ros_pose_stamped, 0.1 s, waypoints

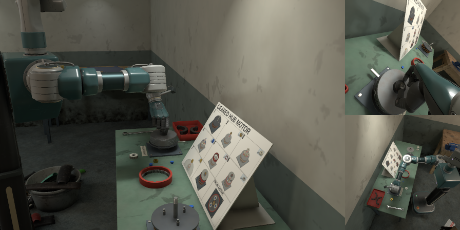R 536 -12 90, 0 0 -100, -12 -99 0, 14, tips 17 26 106, 17 67 107, 7 44 71, -10 41 62, -21 39 56. Base. Camera -41 -1104 585, 47 82 -32, 87 -50 1
pose: {position: {x: 0.5362, y: -0.0116, z: 0.0897}, orientation: {x: -0.998, y: 0.060, z: -0.001, w: 0.001}}
gripper: {position: 0.0141}
thumb: {thumb_x: 0.0173, thumb_y: 0.0264, thumb_z: 0.1060}
index: {index_x: 0.0174, index_y: 0.0666, index_z: 0.1073}
middle: {middle_x: 0.0067, middle_y: 0.0445, middle_z: 0.0707}
ring: {ring_x: -0.0100, ring_y: 0.0411, ring_z: 0.0617}
little: {little_x: -0.0214, little_y: 0.0392, little_z: 0.0563}
base: {forward: 0.0000, left: 0.0000, turn_left: 0.000}

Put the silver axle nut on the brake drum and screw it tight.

pose: {position: {x: 0.5367, y: -0.0117, z: 0.0911}, orientation: {x: -0.998, y: -0.062, z: -0.004, w: 0.000}}
gripper: {position: 0.0147}
thumb: {thumb_x: 0.0174, thumb_y: 0.0259, thumb_z: 0.1065}
index: {index_x: 0.0171, index_y: 0.0658, index_z: 0.1073}
middle: {middle_x: 0.0067, middle_y: 0.0434, middle_z: 0.0738}
ring: {ring_x: -0.0099, ring_y: 0.0402, ring_z: 0.0659}
little: {little_x: -0.0214, little_y: 0.0389, little_z: 0.0599}
base: {forward: 0.0001, left: 0.0001, turn_left: -0.001}
